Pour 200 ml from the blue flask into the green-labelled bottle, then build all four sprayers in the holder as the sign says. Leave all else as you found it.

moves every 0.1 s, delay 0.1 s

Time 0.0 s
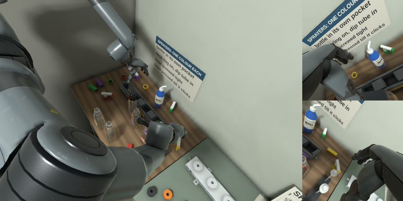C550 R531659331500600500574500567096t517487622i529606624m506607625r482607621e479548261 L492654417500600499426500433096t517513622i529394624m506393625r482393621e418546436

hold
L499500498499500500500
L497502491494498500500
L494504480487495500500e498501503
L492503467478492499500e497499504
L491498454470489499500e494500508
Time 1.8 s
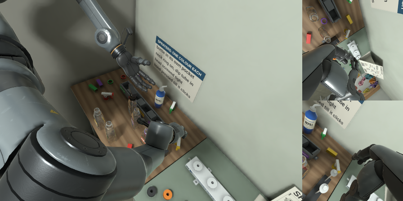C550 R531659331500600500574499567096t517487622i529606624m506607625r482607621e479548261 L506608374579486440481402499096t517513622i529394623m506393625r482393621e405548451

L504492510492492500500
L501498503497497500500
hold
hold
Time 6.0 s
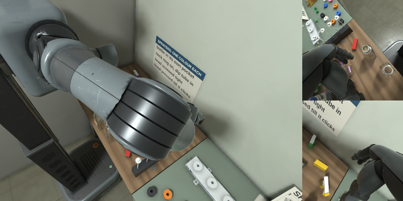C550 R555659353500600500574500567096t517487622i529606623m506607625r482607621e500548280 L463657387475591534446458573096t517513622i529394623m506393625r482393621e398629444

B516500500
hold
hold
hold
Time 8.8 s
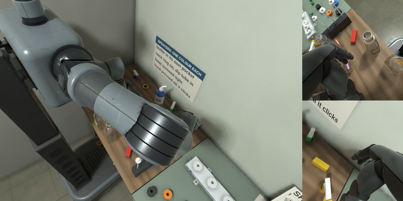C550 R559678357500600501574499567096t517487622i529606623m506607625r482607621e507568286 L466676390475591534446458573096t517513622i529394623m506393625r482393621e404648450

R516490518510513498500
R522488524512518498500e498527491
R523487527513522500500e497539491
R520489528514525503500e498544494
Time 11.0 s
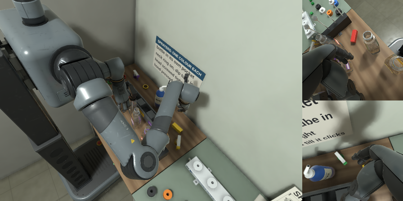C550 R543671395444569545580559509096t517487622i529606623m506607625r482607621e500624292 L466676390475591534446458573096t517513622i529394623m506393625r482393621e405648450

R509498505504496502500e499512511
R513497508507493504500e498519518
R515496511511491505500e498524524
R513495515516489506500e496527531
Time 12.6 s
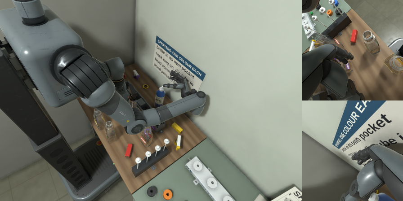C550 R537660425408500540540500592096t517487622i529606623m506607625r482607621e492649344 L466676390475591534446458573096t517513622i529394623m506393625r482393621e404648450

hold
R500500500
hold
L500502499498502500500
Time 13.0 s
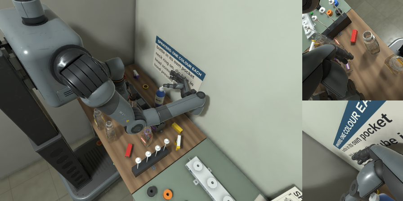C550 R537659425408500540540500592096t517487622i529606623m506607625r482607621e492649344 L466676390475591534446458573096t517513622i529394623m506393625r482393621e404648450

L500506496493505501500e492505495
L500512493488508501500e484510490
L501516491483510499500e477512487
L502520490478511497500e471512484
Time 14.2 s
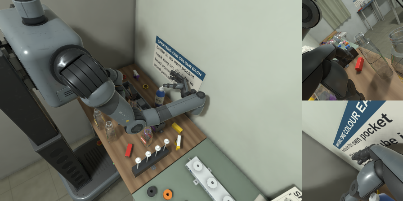C550 R537659425408500540540500592096t517487622i529606623m506607625r482607621e492649344 L469698382509595470466531589096t517513622i529394623m506393625r482393621e374656431

L500503501
hold
hold
R497509501t500502501i500498501m500497500r500497500
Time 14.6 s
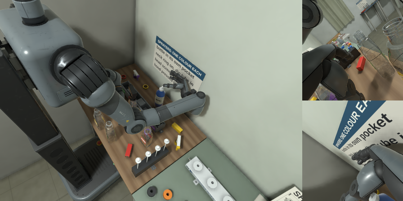C550 R537660425408500540540500592096t517487622i529606623m506607625r482607621e492649344 L469700383513594468466534588096t517513622i529394623m506393625r482393621e371656429

R494518502t500508502i499492501m500492500r501492500
R493524503t500511501i499489501m500488500r501488500
R492526504t500508501i499494500m500490500r501490500
R491527505t500505500i500495500m500495500r500495500
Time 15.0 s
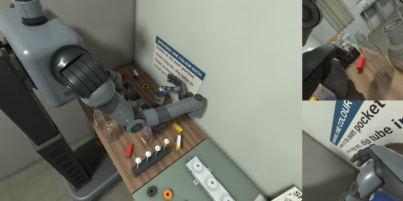C550 R535667426409499540540500591083t517497624i528596625m506597625r483597621e491649345 L469700383512594468466534588096t517513622i529394623m506393625r482393621e371656429

R491527505500499499500t500503500m500499500r500498500
R490526504t500514501i499492501m500497500
R490526504t500503500i500498500m500499500e504497503
R490526505t500498500i500501500e507496502
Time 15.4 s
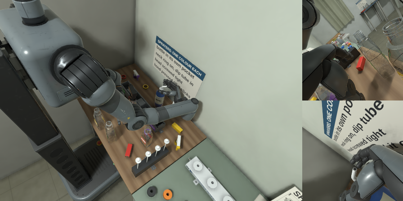C550 R531679428408500539539500592070t517505624i528590625m506593625r483593621e492648348 L469700383512594468466534588096t517513622i529394623m506393625r482393621e371656429

R490527505t500498499i500500499m500497500r500497500e508495506
R488526505t500506500i499493500m500492500r501492500e505495510
R487524506t500510500i499489500m500488500r501488500e505494513
R486520506t500511500i499488500m500488500r501488500e504494512
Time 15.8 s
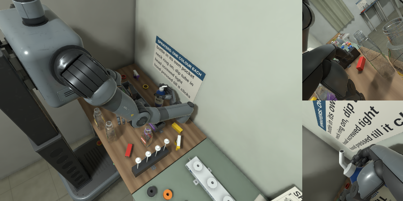C550 R526691430408500540540500592064t517507624i527587625m506588625r484588621e495647351 L469700383512594468466534588096t517513622i529394623m506393625r482393621e371657429

R487515506t500509500i499489500m500488500r501488500e502496509
R492509503t500509500i499488500m500488500r501488500
Rt500509500i499488500m500488500r501488500
Rt500505500i500501500m500495500r500495500
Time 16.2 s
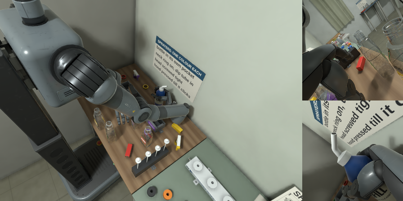C550 R522696432408500540540500592038t517518624i526572625m506572625r485572621e496645355 L469700383512594468466534588096t517513622i529394623m506393625r482393621e371656429

Rt500496500m500495500r500495500 L500500500
R500500500m500495500r500495500
Rm500495500r500495500
Rm500495500r501494500
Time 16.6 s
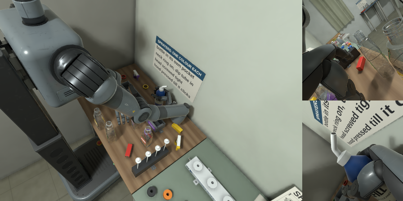C550 R522696432408500540540500592037t517516624i526575625m506565625r486565621e496645355 L469700383512594468466534588096t517513622i529394623m506393625r482393621e371656429

Rm500495500r500500499
Rm500495500r500501500
Rm500494500
Rm500494500r500501500
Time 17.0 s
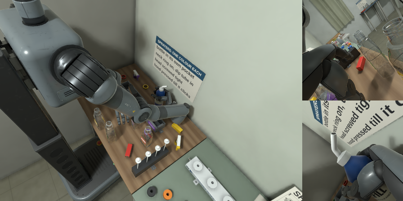C550 R522696432408500540540500592035t517515624i526575625m506559625r486564621e497644355 L469700383512594468466534588096t517513622i529394623m506393625r482393621e371656429

Rt500504500i500498500m500499500r500499500
Rt501516498i499492499m500498498r500498499
Rt502527494i499486497m500495497r500497499
Rt502531490i499483495m500491495r500496499
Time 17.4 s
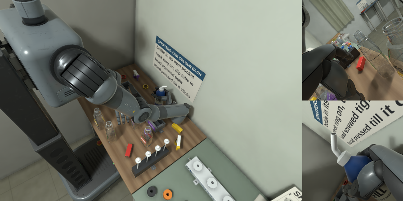C550 R522696432408500540540500592025t517522623i526571625m506556624r486563621e497644355 L469700383512594468466534588096t517513622i529394623m506393625r482393621e371656429

Rt501525492i499487496m500491495r500496499
Rt501520494i499491498r500495499
Ri500494499
Rm500495498r500496499
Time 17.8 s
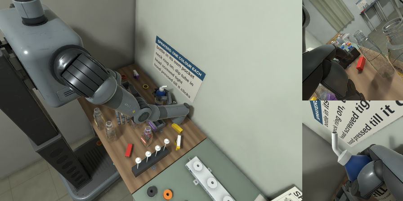C550 R522696432408500540540500592012t518529621i525564622m506552621r486560620e496645355 L469700383512594468466534588096t517513622i529394623m506393625r482393621e371656429

hold
R500498500
R501489500
R501475500500500501500t500519495i500493499m500496499r500497499
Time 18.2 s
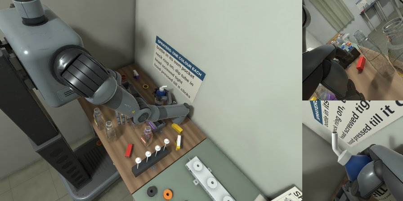C550 R522696432408500540540500592013t518528621i525564622m506552621r486559620e496645354 L470700383512594468466534588096t517513622i529394623m506393625r482393621e371656429

R500461500499498503500e484514475
R499450501499496507500e491508477
R500445501499495509500e495505483
R500446500499494509500
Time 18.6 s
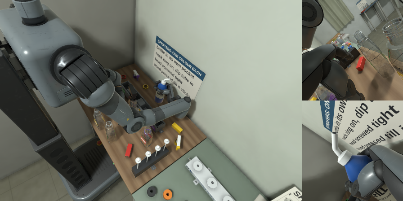C550 R522678432407494536536504593014t517528621i525564622m506552622r486559619e490650345 L469700383512594468466534588096t517513622i529394623m506393625r482393621e371656429

R498446498499494509500
R495447496499495509500
R490448491499495509500
R485451485499494508500
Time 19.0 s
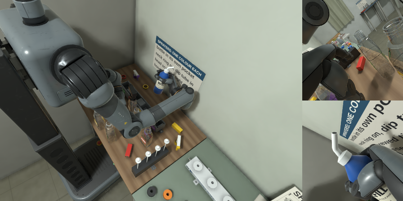C550 R520655431406482529527510596013t517528621i525564622m506552622r486559619e488652340 L470700383512594468466534588096t517513622i529394623m506393625r482393621e371656429

R478458479498494508500
R473465474498495509500
R468473469498495509500
R464480466498494509500
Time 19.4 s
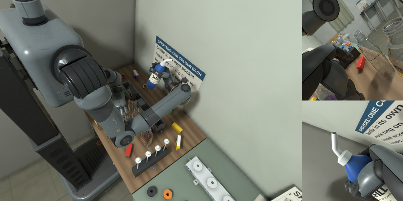C550 R510637421407471522518516597013t517528621i525564622m506552622r486559619e481654331 L470700383512594468466534588096t517513622i529394623m506393625r482393621e371656429

R462487464498494509500
R462493464498494509500
R461498463498494509500
R460501462498494508500
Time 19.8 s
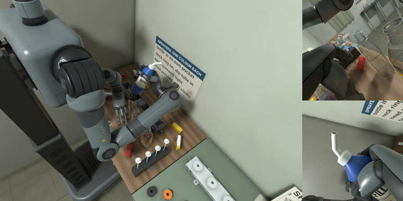C550 R494632405410460516507521597013t517528621i525564622m506552622r486559619e467655318 L469700383512594468466534588096t517513622i529394623m506393625r482393621e371656429

R460501462498494508500
R461501463498494508500
R461501463497494508500e462483472
R460501463497494508500e461479473
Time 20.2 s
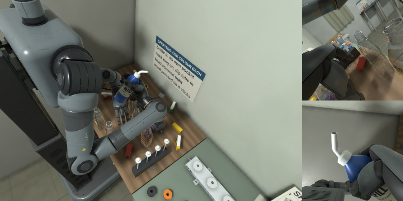C550 R477633389414449510496525597013t517528621i525564622m506552622r486559619e450650304 L469700383512594468466534588096t517513622i529394623m506393625r482393621e371656429

R460502462497494508500e465474471
R460503462497494508500e476466463
R460506462497494508500m500496499r500496499e486460458
R461510463497494508500e493459461
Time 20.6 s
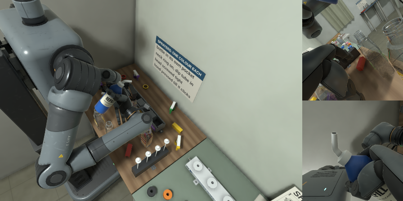C550 R460633373421439506485529594013t517528621i525564622m506552622r486559619e435639290 L469700383512594468466534588096t517513622i529394623m506393625r482393621e371657429

R463518465497494507500e503461466
R465526467496494507500e514466471
R469534471496494508500e521479480
R474541476496494508500e530493488
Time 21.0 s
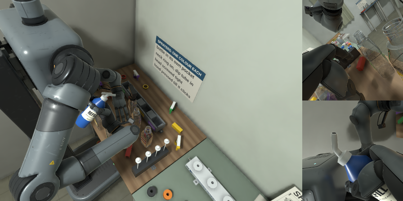C550 R444641358428430503473531591014t517528621i525564622m506553623r486558619e435622275 L469700383512594468466534588096t517513622i529394623m506393625r482393621e371656429

R481548481496494507500e530507498
R487553486495494506500e520520510
R491554492495494506500
R493551496496495506500
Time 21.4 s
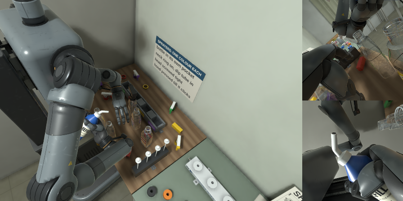C550 R437662351437422502462533586014t517528621i525564622m506553623r486558619e446625274 L470700383512594468466534588096t517513622i529394623m506393625r482393621e371656429

R496541499497496504500
R498530500498497502500e512518515
R500515500e510508507
hold
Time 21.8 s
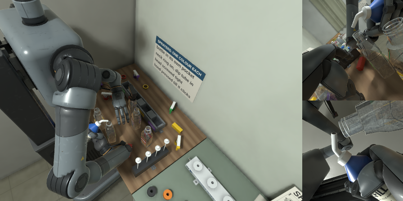C550 R436678350442419501455533583014t517528621i525564622m506553623r486558619e450636283 L469700383512594468466534588096t517513622i529394623m506393625r482393621e371656429

R499499500499500500500
hold
hold
R500496500496501502500
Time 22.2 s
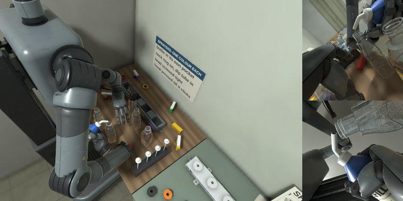C550 R436678350442419502455534583014t517528621i525564622m506553623r486558619e451636284 L469700383512594468466534588096t517513622i529394623m506393625r482393621e371656429

R499493500491502504500
R499491500490502507500
R500491500490501509500
R501490502490500510500
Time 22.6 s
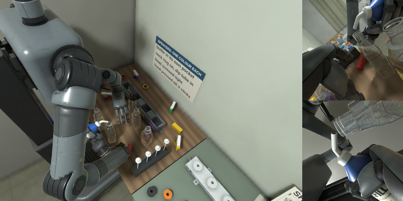C550 R436675351448415512454539580014t517528621i525564622m506553623r486558619e449633281 L469700383512594468466534588096t517513622i529394623m506393625r482393621e371656429

R502490502490500511500
R504490503490500512500
R504489503490500512500
R504489503490500512500
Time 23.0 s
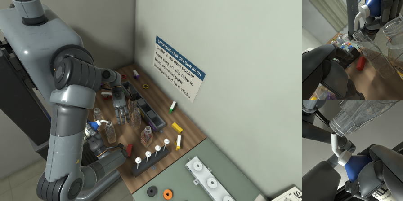C550 R438671352463411525447542574014t517528621i525564622m506553623r486558619e449629277 L469700383512594468466534588096t517513622i529394623m506393625r482393621e371656429

R504489503490500512500
R505490504490500511500
R505489505490500511500
R506490505490500512500
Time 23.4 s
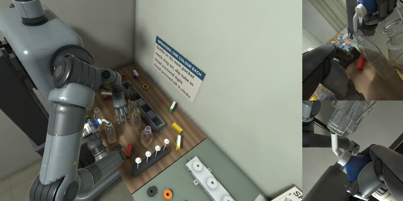C550 R441667354478410538440543567014t517528621i525564622m506553623r486558619e448624274 L469700383512594468466534588096t517513622i529394623m506393625r482393621e371656429

R506491505490500512500
R507491506491500512500
R507491506491500512500
R507492506490500511500i500494499r500496498
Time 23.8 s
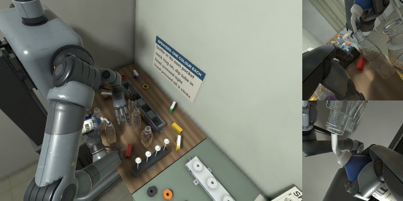C550 R444663357494414550432541562014t517528621i525564622m506553623r486558619e449619270 L469700383512594468466534588096t517513622i529394623m506393625r482393621e371656429

R507493506490500511500
R506494505492501509500
R505496504494501507500
R503497503497500504500
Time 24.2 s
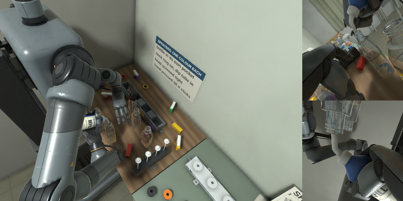C550 R447661360506420560427538557014t517528621i525565622m506553622r486557618e450614268 L469700383512594468466534588096t517513622i529394623m506393625r482393621e371656429

hold
Ri500493499r500498500
hold
hold
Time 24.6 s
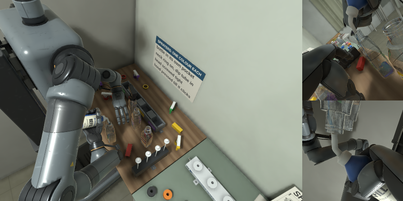C550 R448660360507421561426537556014t517528621i525565623m506553622r486557618e450613267 L469700383512594468466534588096t517513622i529394623m506393625r482393621e371656429

Rt500518495i500493498r500497499
hold
hold
hold
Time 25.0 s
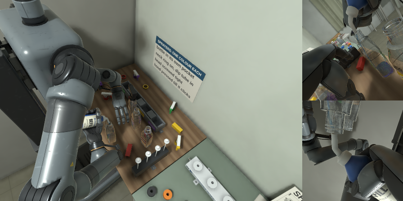C550 R448660360507421561426537556013t517528621i525564622m506553622r486557618e450613267 L469700383512594468466534588096t517513622i529394623m506393625r482393621e371656429

hold
Ri501495500
hold
hold
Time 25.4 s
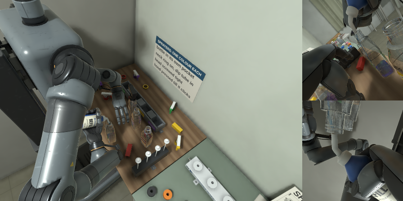C550 R448660360507421561426537556014t517528621i525565623m506552622r486557618e450613267 L469700383512594468466534588096t517513622i529394623m506393625r482393621e371656429

Ri500493498r500498499
hold
hold
hold
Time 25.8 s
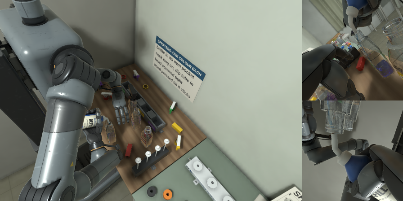C550 R448660360507421561426537556013t517528621i525564622m506553622r486557618e450613267 L469700383512594468466534588096t517513622i529394623m506393625r482393621e371656429

Ri501495499
hold
hold
hold
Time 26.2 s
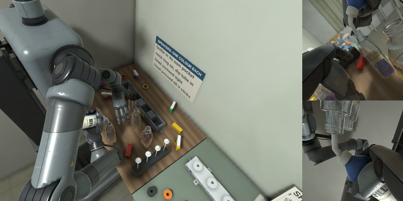C550 R448660360507421561426537556013t517528621i525564622m506553622r486557618e450613267 L469700383512594468466534588096t517513622i529394623m506393625r482393621e371656429

hold
hold
hold
hold
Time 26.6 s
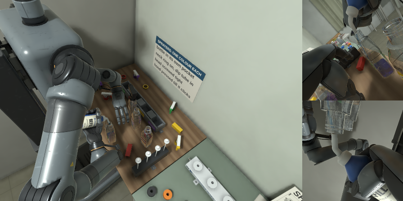C550 R448660360507421561426537556013t517528621i525564622m506553622r486557618e450613267 L469700383512594468466534588096t517513622i529394623m506393625r482393621e371656429

hold
hold
hold
Ri501495499r500499500
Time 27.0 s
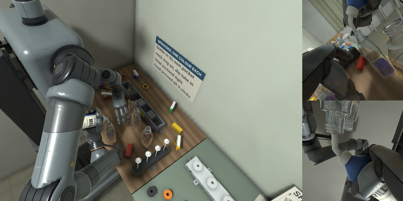C550 R448660360507421561426537556013t517528621i525564622m506553622r486557618e450613267 L469700383512594468466534588096t517513622i529394623m506393625r482393621e371656429

Ri501495500
hold
Rt500518496i501495499
Ri501493498
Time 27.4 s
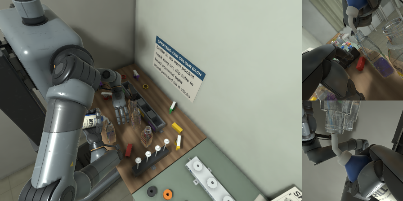C550 R448660360507421561426537556014t517528621i525565623m506553622r486558618e450613267 L469700383512594468466534588096t517513622i529394623m506393625r482393621e371656429

Ri501493498
Ri501495499
Ri501495500
Ri501496500
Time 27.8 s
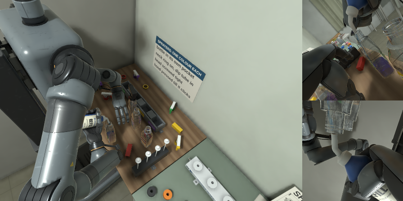C550 R448660360507421561426537556014t517528621i525564622m506553622r486558618e450613267 L469700383512594468466534588096t517513622i529394623m506393625r482393621e371656429

Ri501495499
Ri501493499
Ri501494499
Ri501494499
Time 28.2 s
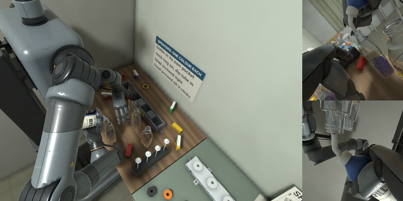C550 R448660360507421561426537556014t517527621i525565622m506553622r486558618e450613267 L469700383512594468466534588096t517513622i529394623m506393625r482393621e371656429

Rt501519495i501494499
Ri501494499
Ri501494499
Ri501494499
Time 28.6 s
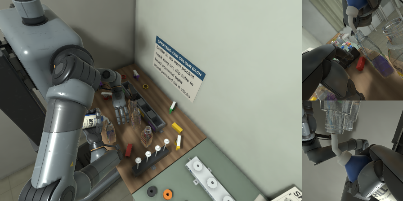C550 R448660360507421561426537556014t517528621i525565623m506553622r486558618e450613267 L469700383512594468466534588096t517513622i529394623m506393625r482393621e371656429

Ri501494499
Ri501494499
Ri501494499
Ri501494499
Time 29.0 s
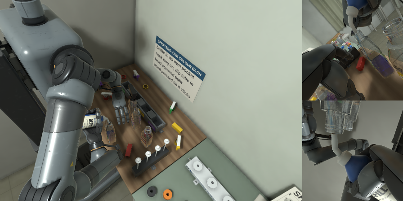C550 R448660360507421561426537556014t517528621i525565623m506553622r486558618e450613267 L469700383512594468466534588096t517513622i529394623m506393625r482393621e371656429

Ri501494499
Ri501494499
Ri501494499
Ri501494499
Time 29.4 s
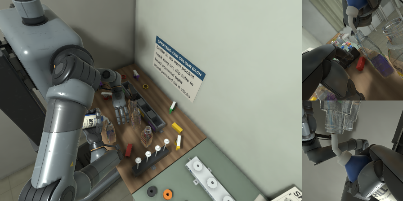C550 R448660360507421561426537556014t517528621i525565623m506553622r486558618e450613267 L469700383512594468466534588096t517513622i529394623m506393625r482393621e371656429

Ri501494499
Ri501494499r499498500
Ri501494499r499498500
Ri501494499r499498500
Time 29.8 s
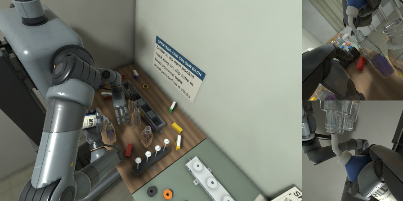C550 R448660360507421561426537556014t517528621i525565623m506553622r486558618e450613267 L469700383512594468466534588096t517513622i529394623m506393625r482393621e371656429

Ri501494499
Ri501494499
Ri501494499
Ri501494499r500497499
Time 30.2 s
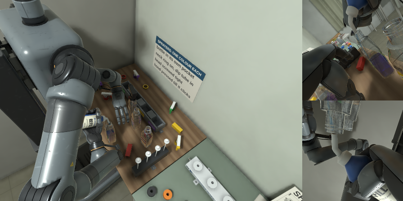C550 R448660360507421561426537556014t517528621i525565623m506553622r486559619e450613267 L469700383512594468466534588096t517513622i529394623m506393625r482393621e371656429

Ri501494499r500497499
Ri501494499r500497499
Ri501494499r499497499
Ri501494499r499498499
